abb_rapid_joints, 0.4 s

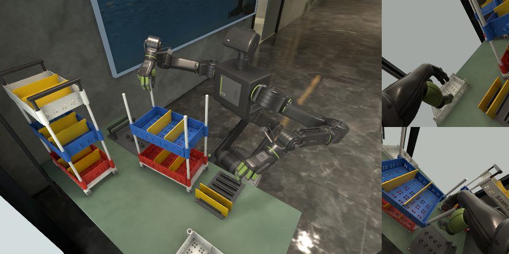R joints 98 46 -55 97 87 -91 20, 497 -185 462, 4 4 -100, 85 52 6, 27, tips 15 25 124, 24 67 125, 6 67 125, -10 41 60, -22 40 55. L joints 116 106 -103 119 84 -45 6, 427 438 311, 37 -7 -93, -92 15 -37, 34, tips 15 -22 124, 24 -72 126, 6 -71 125, -10 -41 66, -21 -39 60. Torso joints 288. Base. Camera 876 738 1002, -43 -63 -64, -82 58 -2
T_ROB_R: MoveAbsJ [97.9,46.3,-55.3,96.7,87.0,-91.4,19.8], vmax, fine, tool0;
T_ROB_R: g_MoveTo 27.2;
T_ROB_R: Set_thumb [15.0,24.8,124.2];
T_ROB_R: Set_index [23.7,67.2,124.9];
T_ROB_R: Set_middle [5.8,67.0,125.3];
T_ROB_R: Set_ring [-9.9,41.0,60.1];
T_ROB_R: Set_little [-21.6,39.7,54.8];
T_ROB_L: MoveAbsJ [115.8,105.9,-103.4,119.0,84.3,-44.7,6.4], vmax, fine, tool0;
T_ROB_L: g_MoveTo 34.0;
T_ROB_L: Set_thumb [14.8,-22.4,124.3];
T_ROB_L: Set_index [24.0,-71.6,125.5];
T_ROB_L: Set_middle [6.1,-71.2,125.3];
T_ROB_L: Set_ring [-9.8,-40.7,66.2];
T_ROB_L: Set_little [-20.9,-39.4,59.5];
Set_torso [288.3];
Set_base [0.0,0.0,0.0];

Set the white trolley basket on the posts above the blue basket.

T_ROB_R: MoveAbsJ [109.5,41.3,-54.9,84.6,90.4,-99.1,16.2], vmax, fine, tool0;
T_ROB_R: g_MoveTo 24.9;
T_ROB_R: Set_thumb [15.0,26.3,124.7];
T_ROB_R: Set_index [23.8,66.4,125.0];
T_ROB_R: Set_middle [5.8,66.9,125.5];
T_ROB_R: Set_ring [-9.9,40.8,64.0];
T_ROB_R: Set_little [-20.8,39.3,58.0];
T_ROB_L: MoveAbsJ [107.8,89.7,-113.5,104.6,58.5,-30.3,35.9], vmax, fine, tool0;
T_ROB_L: Set_thumb [14.9,-22.3,124.3];
T_ROB_L: Set_little [-20.6,-39.5,59.6];
Set_torso [287.2];
